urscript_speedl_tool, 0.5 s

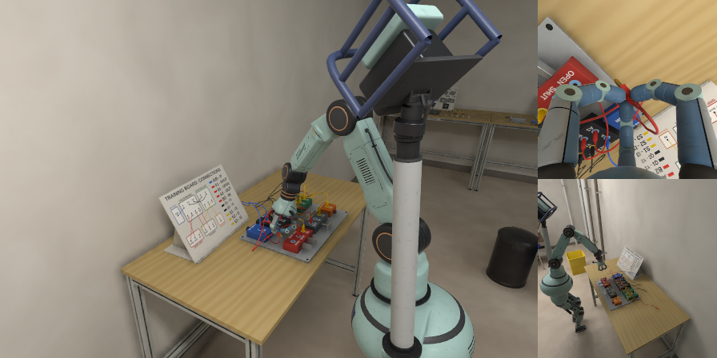R 34 710 1141, -23 97 -5, -97 -22 13, 9, tips 0 -11 132, 12 6 132, -12 5 132. Base. Camera 1661, 0 39 92, 100 0 0

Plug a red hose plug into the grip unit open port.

speedl(in_tool([-0.068, -0.070, -0.006, -0.45, 0.11, -0.52]), a=5)
rq_move(255)
set_thumb([0.000, 0.000, 0.000])
set_index([-0.002, -0.001, -0.002])
set_middle([0.002, 0.002, 0.000])
set_base([0.000, 0.000, 0.000])
